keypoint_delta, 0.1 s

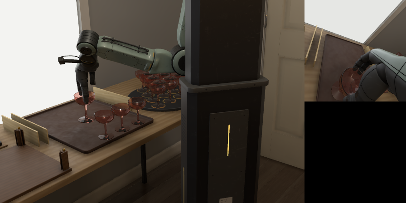R -281 508 1441, 0 100 0, -26 0 97, 76, tips 20 7 149, 31 102 150, 8 101 150, -13 50 68. Camera 1509, -1 35 94, 100 3 0

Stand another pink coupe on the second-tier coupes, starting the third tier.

R513464521496501514506501486t500514500i499493500m500493500r500500500
